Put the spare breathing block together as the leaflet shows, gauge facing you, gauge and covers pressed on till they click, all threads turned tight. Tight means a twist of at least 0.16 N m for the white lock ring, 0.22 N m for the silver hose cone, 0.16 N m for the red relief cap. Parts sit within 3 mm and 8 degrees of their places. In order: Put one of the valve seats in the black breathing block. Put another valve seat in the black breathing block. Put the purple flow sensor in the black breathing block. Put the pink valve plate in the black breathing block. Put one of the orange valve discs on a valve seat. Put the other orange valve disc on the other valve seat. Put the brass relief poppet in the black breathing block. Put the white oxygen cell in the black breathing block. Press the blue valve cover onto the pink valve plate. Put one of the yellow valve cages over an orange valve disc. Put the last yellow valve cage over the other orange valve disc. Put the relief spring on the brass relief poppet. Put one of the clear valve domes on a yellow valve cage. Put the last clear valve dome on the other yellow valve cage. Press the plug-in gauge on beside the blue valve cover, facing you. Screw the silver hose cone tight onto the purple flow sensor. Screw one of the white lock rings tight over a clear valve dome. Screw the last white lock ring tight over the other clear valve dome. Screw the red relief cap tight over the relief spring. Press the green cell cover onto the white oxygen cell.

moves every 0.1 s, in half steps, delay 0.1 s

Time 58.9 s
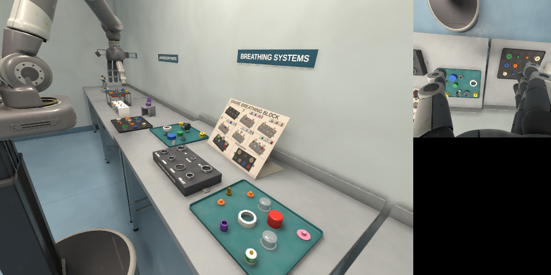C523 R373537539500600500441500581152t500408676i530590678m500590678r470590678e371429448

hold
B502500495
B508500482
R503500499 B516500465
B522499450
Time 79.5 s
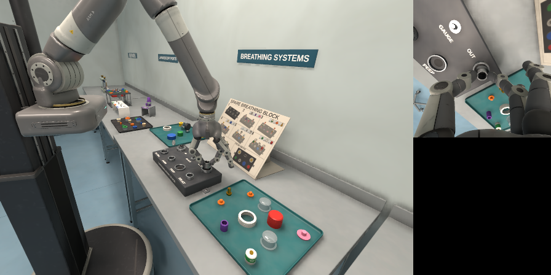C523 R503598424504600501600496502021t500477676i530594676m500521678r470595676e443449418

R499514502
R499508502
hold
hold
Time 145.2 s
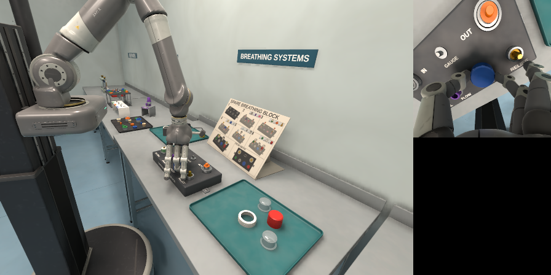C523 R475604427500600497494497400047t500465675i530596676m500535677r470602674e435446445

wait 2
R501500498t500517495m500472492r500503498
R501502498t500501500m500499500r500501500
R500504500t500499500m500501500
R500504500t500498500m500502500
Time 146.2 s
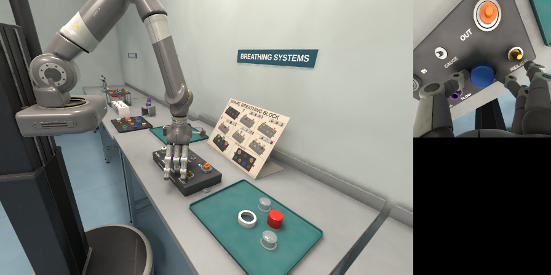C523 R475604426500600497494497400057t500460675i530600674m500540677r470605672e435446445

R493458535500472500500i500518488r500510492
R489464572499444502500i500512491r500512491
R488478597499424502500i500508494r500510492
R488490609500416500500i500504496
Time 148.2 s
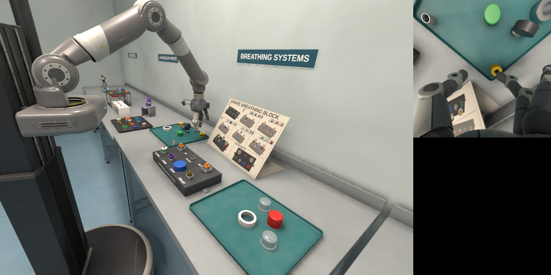C523 R490600532500600503516497599063t500456676i530624657m500542678r470624657e442466468

R526530547501458498500
R512528523503482499500
R503518506503494499500
hold
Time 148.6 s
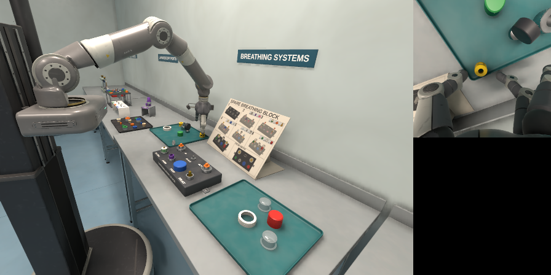C523 R495606540499600503489497599063t500456676i530624657m500542678r470624657e447480473

R501502498
hold
hold
hold
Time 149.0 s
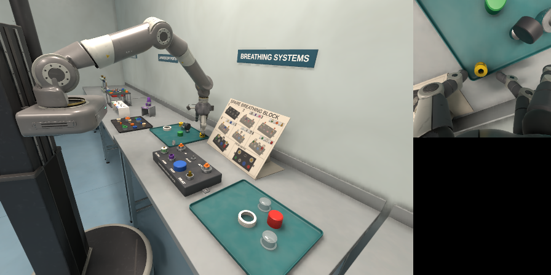C523 R495607540499600504489496599063t500456676i530624657m500542678r470624657e447481473

R498506499t500504500m500496500
R498514499t500511500m500489500
R500522500t500508499i500498502m500487498r500498502
R500526500t500502500i500500499m500497500r500501500
R500520500t500502500i500500499m500498500
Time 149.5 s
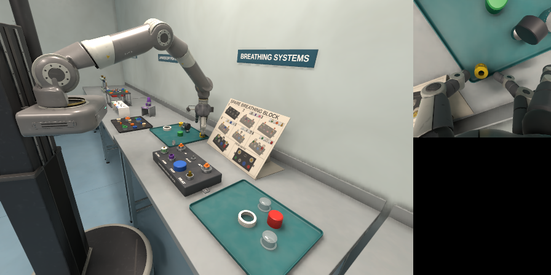C523 R495610540499600504489496599047t500463676i530624657m500533678r470624657e448482473

R500512500t500513497i500497502m500481495r500498502
Rt500503500i500502499m500498500r500499500
Rt500508499i500500501m500489498r500499500
Rt500498501i500502499m500508502r500503497
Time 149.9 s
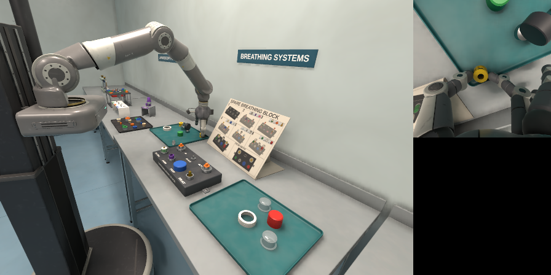C523 R495613540499600504489496599031t500469675i530623658m500523676r470623659e448485474

R500500500t500498501r500503497
Rm500508502r500503497
Rt500503501m500497501r500504496
Rm500495500
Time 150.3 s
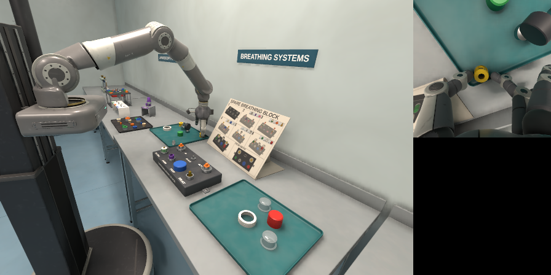C523 R495613540499600504489496599039t500468676i530624658m500530678r470619662e448485474

R500502500t500505500m500494499
Rt500505500m500494500
Rt500501500m500499500
Rt500503499i500500499m500495499r500505496
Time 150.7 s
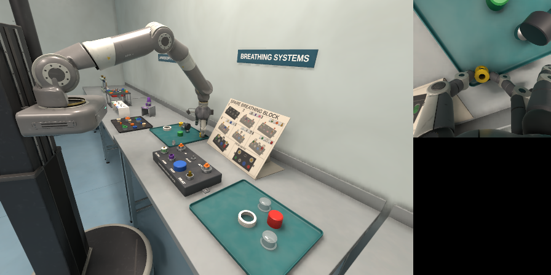C523 R495613540499600504489496599031t500472676i530623658m500526679r470619662e448485474

Rt500506498i500497502m500491497r500501499
Rt500508497i500493506m500488495r500496503
R500496500i500493505m500488496r500492506
R499482497t500508498i500494504r500493505
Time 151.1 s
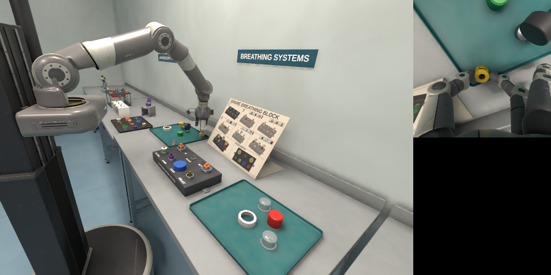C523 R495613540499600504489496599029t500472676i530617664m500525678r470617663e448485474

R500464493i500495504m500488497r500497502
R503446467i500492505r500499500
R504436437
R507442412500502500500
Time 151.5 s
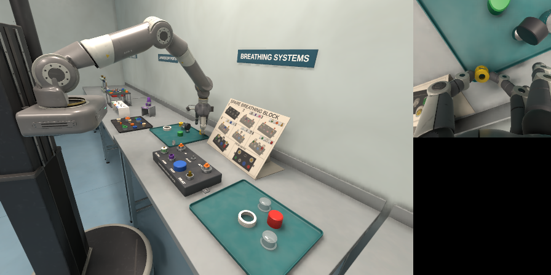C523 R495606537500600504489496599029t500473676i530609669m500525678r470606672e447478471

R507456400i500495503r500504497
R506468397499502502500i500495503
R507472396499504502500
R507476391
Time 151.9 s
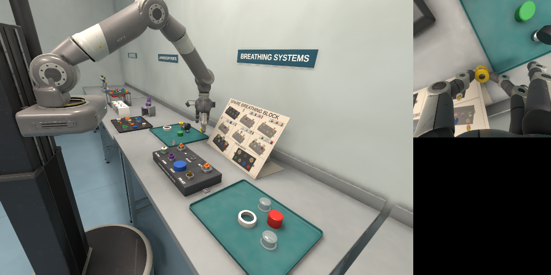C523 R497596517500600504490496599029t500473676i530602673m500525678r470602674e446463457

R507480391
R507484391497502501500
R506486393497504501500
R507486391
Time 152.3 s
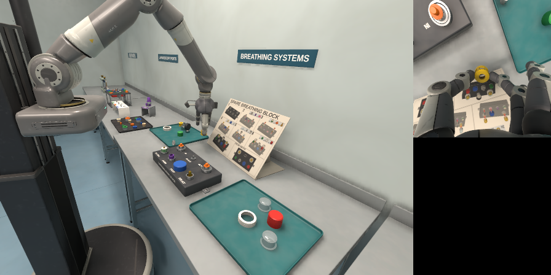C523 R498591490500600504492496600029t500473676i530600674m500525678r470602674e444452439

R507488391499502502500
R507490391499504502500
R507494391
R507494391500502500500
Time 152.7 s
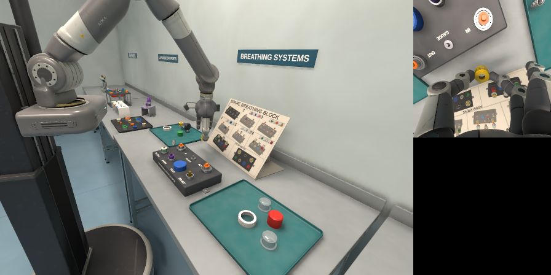C523 R500588468500600504494496600029t500473676i530600674m500525678r470602674e442448429

R507496391500502500500
R508498389
R507502391499502502500
R507504400498504499500
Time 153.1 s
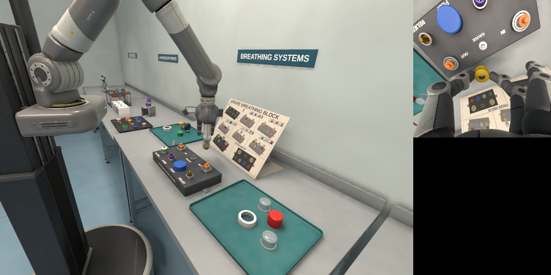C523 R501588444500600504495496600029t500473676i530600674m500525678r470602674e439446416

R506508413
R503514442
R501518470
R501514491499500502500
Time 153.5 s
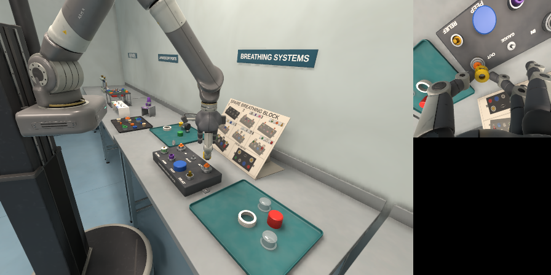C523 R503590425500600504497496600029t500473676i530600674m500525678r470602674e439447407

R501506498
hold
hold
R499500502
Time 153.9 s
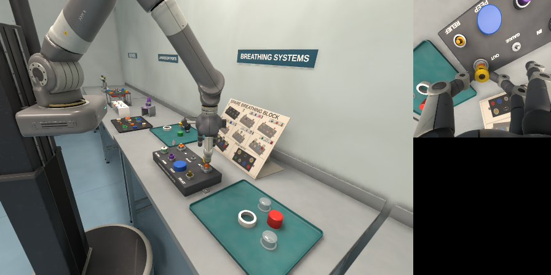C523 R503591424500600503497497600029t500473676i530600674m500525678r470602674e440448406

hold
hold
hold
R501506498
R499512497503500499500
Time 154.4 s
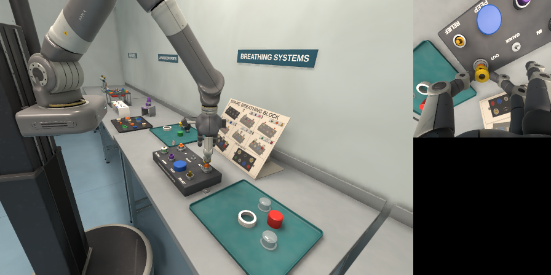C523 R503592424500600503497497600029t500473676i530600674m500525678r470602674e440448407

R499518497
R501522498
R500524500
R500522500
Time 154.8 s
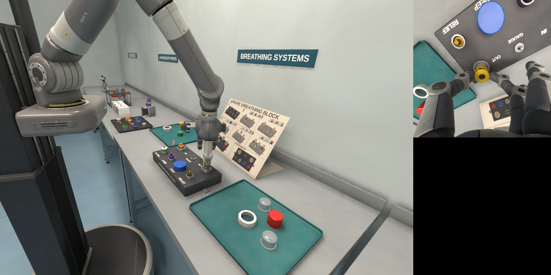C523 R503596424500600505497495600029t500473676i530600674m500525678r470602674e442450405

R500518500
R500512500
hold
hold
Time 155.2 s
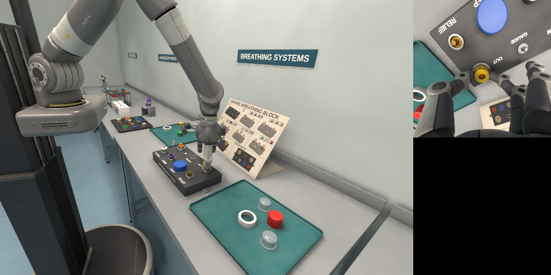C523 R503599424500600505497495600029t500473676i530600674m500525678r470602674e444452405

hold
R500500500t500504499m500494498r500503498
R500502500t500501500m500499500r500501500
Rt500498500m500501500
R500498500t500497500m500502500
R500482500t500496500m500503500
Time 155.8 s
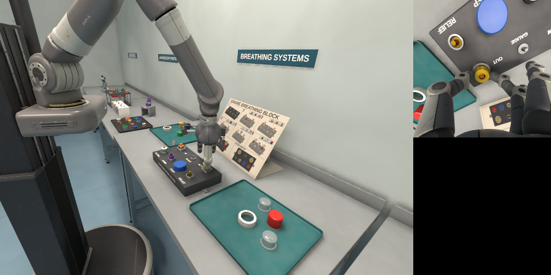C523 R503600424500600505497495600031t500472676i530600674m500526678r470601674e444452405

R499468506500502500500t500494500i500507496m500506500r500507496
R490460533500504500500i500514491r500513491
R480462567500504500500t500497500i500518488r500511492
R474472589499506502500i500516488r500510492
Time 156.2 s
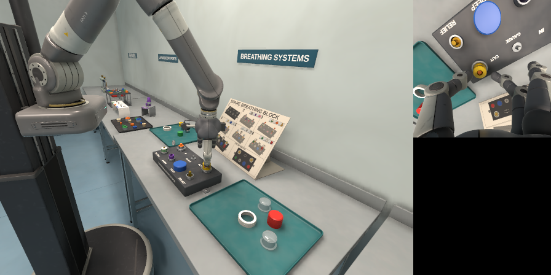C523 R501593429500600505499495600043t500466676i530609669m500532678r470610669e440447410

R471484599499508502500i500510491r500512491
R470494600500508500500i500505495r500510492
R472494601500508500500i500505496
R471496603500506500500i500508493r500503497
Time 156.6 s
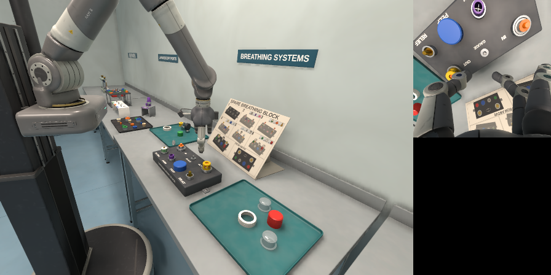C523 R496590448500600504504496600044t500465676i530618662m500533678r470622660e438444419

R471498603502506501500i500505496
R470500600502508501500i500504497
R470500600500508500500
R471502603500508500500
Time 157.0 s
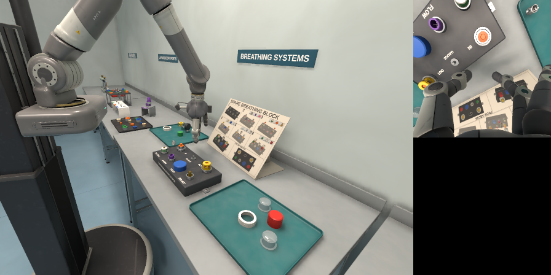C523 R489589470500600504510496599044t500465676i530624658m500533678r470624657e436444432

R471502603500508500500
R472502601500506500500
R472502601502506501500
R470504600502508501500
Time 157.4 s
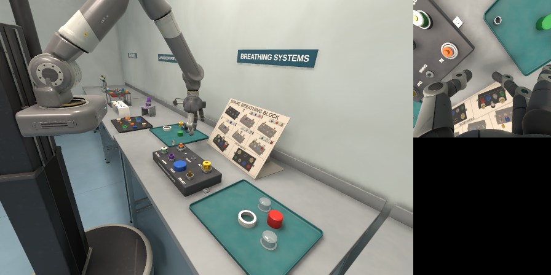C523 R483589493501600503516497599044t500465676i530624658m500533678r470624657e435446445

R470506600501508498500
R471506603501508498500
R471506603500506500500
R472506601500506500500
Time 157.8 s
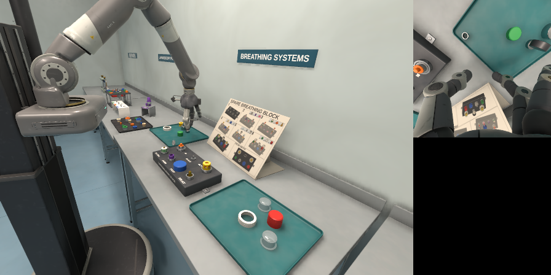C523 R476591516501600504522496597044t500465676i530624658m500533678r470624657e433451459

R470508600503508499500
R470508600503508499500
R472510601500508500500
R472512601500506500500
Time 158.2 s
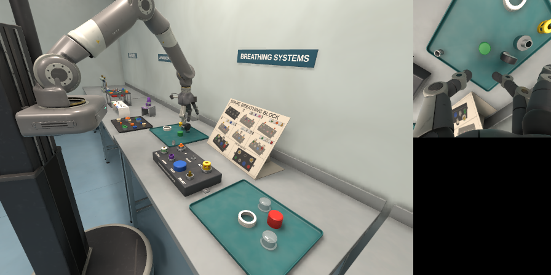C523 R469592538501600503528496596044t500465676i530624658m500533678r470624657e430458472

R472512601501506498500
R470512600501508498500
R471516599503508499500
R473522600503506499500
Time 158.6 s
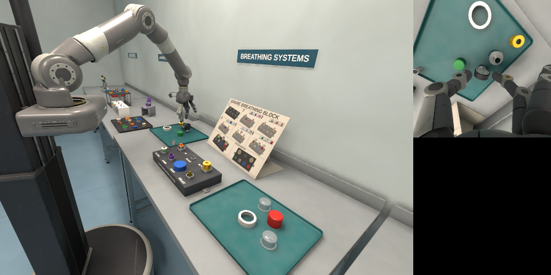C523 R463595561501600502534497594044t500465676i530624658m500533678r470624657e426469487

R472524597500506500500
R474528586500506500500
R480534571503506499500
R489532544
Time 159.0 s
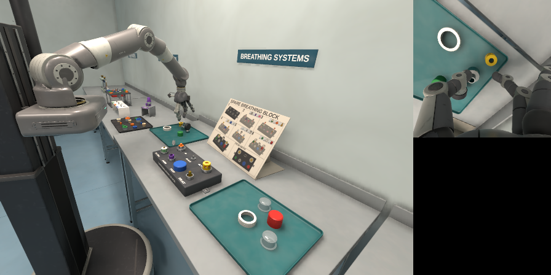C523 R457600582501600502538498592044t500465676i530624658m500533678r470624657e421486500

R496528519
R500518504
R502508501
hold
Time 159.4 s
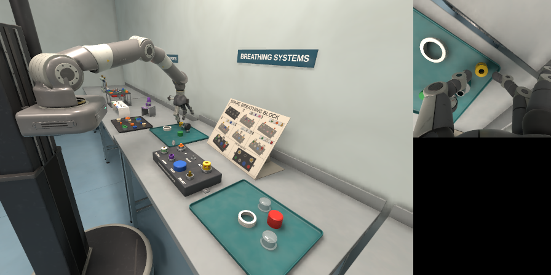C523 R455607588501600503540497592044t500465676i530624658m500533678r470624657e420495503

R501500498
hold
hold
R501506498
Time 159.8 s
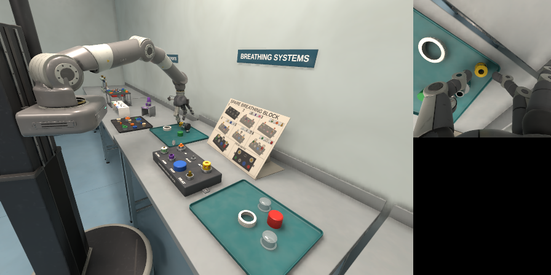C523 R455607588501600503540496592044t500465676i530624658m500533678r470624657e420495503

R501512498
R500520500
R500526500
R500522500
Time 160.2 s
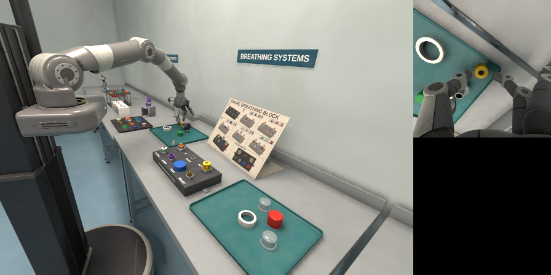C523 R455610588501600503540497592044t500465676i530624658m500533678r470624657e420498504

R500512500
hold
hold
hold
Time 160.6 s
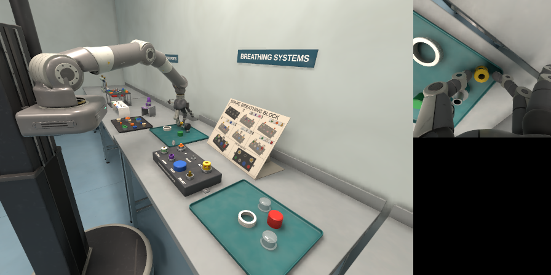C523 R455613588501600503540497592044t500465676i530624658m500533678r470624657e420499504

R500502500t500506500m500494500
hold
Rm500494500
Rt500506500m500494500
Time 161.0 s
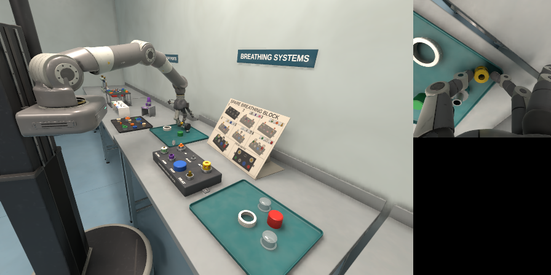C523 R455613588501600503540497592035t500470676i530624658m500528678r470624657e420500504

Rt500506500m500494500
Rt500501499m500498499
Rt500503498i500499500m500493497r500498502
R501498498t500506498i500496504m500488496r500494505
R501484498t500508498i500492507m500487496r500493506
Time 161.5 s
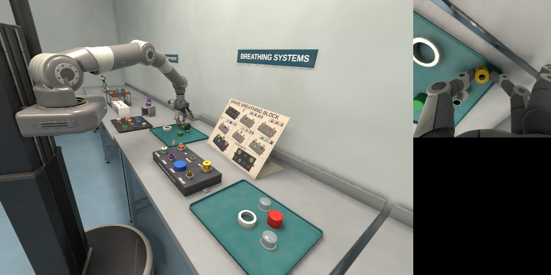C523 R455613588501600503540496592029t500472676i530620661m500525678r470623659e420499504

R501468494i500492506r500492506
R498450471t500509497i500492506r500492506
R497438445i500493505r500492506
R499442421i500492505r500492505
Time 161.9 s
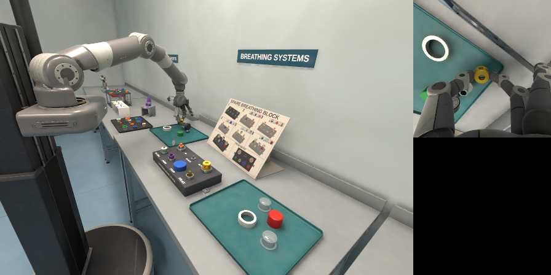C523 R455605584501600504540496592029t500472676i530612667m500524678r470614665e421492502

R500456408t500508498r500492505
R501466402i500495503r500492505
R502472400i500495503r500492505
R503476398i500495503r500492504
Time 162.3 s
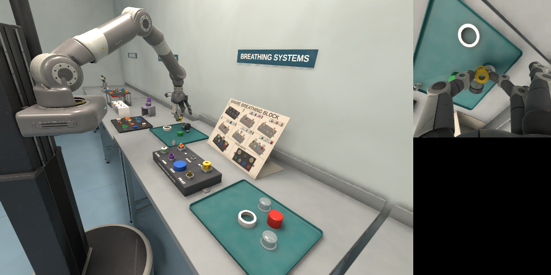C523 R455596564502600504540495592029t500473676i530605672m500524678r470604671e422469490

R506480397r500493504
R508482398r500494503
R508484398
R510486398
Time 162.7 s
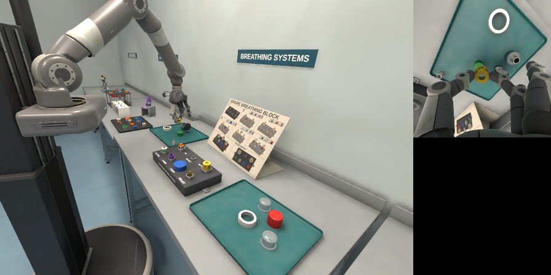C523 R457591541502600504540495592029t500473676i530601674m500524678r470596676e423455477

R513488397
R514490400
R514492400
R517494399
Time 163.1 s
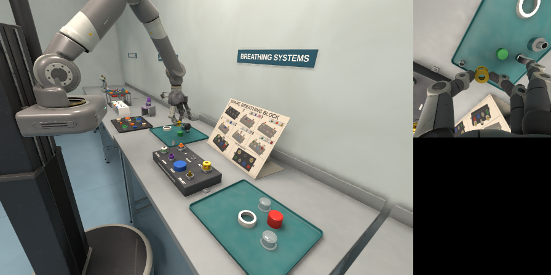C523 R459589518501600504540496592029t500473676i530601674m500524678r470595676e423445463

R520494396
R522496397
R521496399
R523498400
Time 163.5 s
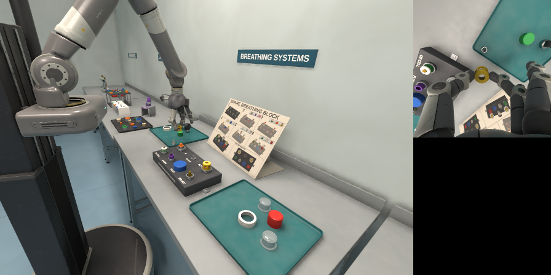C523 R464588496501600504540496592029t500473676i530601674m500524678r470595676e423440451

R524502401
R524506410
R522508425
R514514451
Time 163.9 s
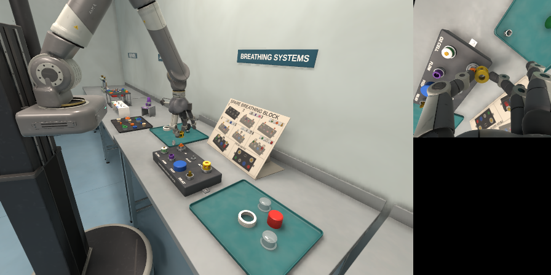C523 R469588475501600504540496592029t500473676i530601674m500524678r470595676e425437439

R507518476
R502514492
R501506498
hold
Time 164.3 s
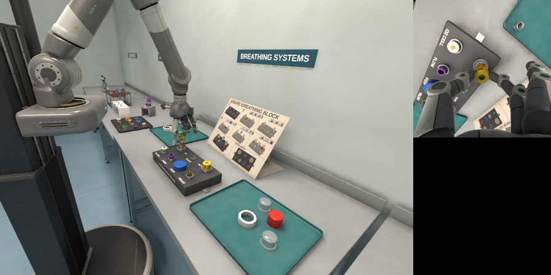C523 R471591470501600504540496592029t500473676i530601674m500524678r470595676e428438437

hold
R498506499498500499500
R497514498
R498520499
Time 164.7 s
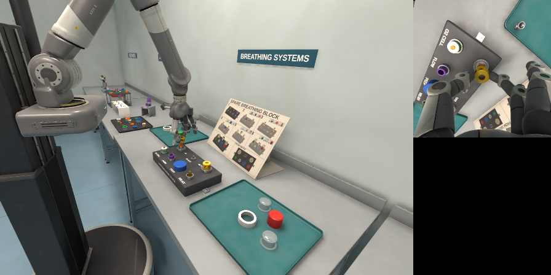C523 R470592470501600503540497592029t500473676i530601674m500524678r470595676e428439437

R500522500499500502500
R500522500
R500522500
R500518500
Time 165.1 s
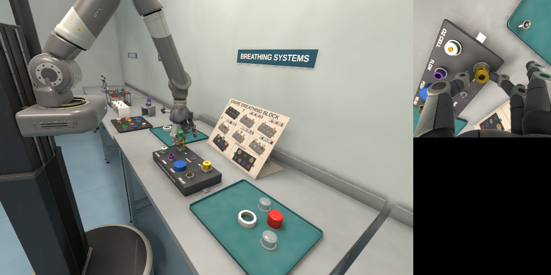C523 R470597470500600502540498592029t500473676i530601674m500524678r470595676e431441439

R500512500
hold
hold
hold
R500502500t500504499m500494498
